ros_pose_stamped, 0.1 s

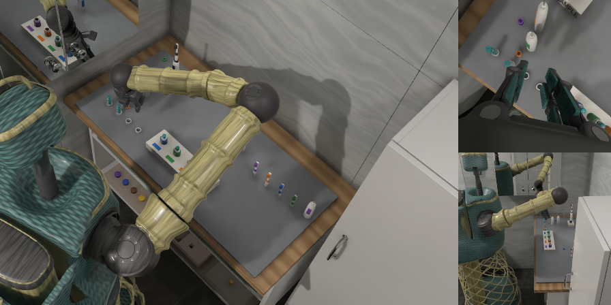R 619 141 137, 33 7 -94, 11 -99 -3, 35. Base. Camera -406 -568 1688, 54 17 -82, 47 -88 13
pose: {position: {x: 0.6187, y: 0.1412, z: 0.1369}, orientation: {x: -0.984, y: -0.054, z: -0.168, w: 0.027}}
gripper: {position: 0.0345}
base: {forward: 0.0000, left: 0.0000, turn_left: 0.000}

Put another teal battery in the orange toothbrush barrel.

pose: {position: {x: 0.6310, y: 0.1915, z: 0.1278}, orientation: {x: -0.973, y: -0.096, z: -0.206, w: 0.028}}
base: {forward: 0.0001, left: 0.0000, turn_left: 0.000}
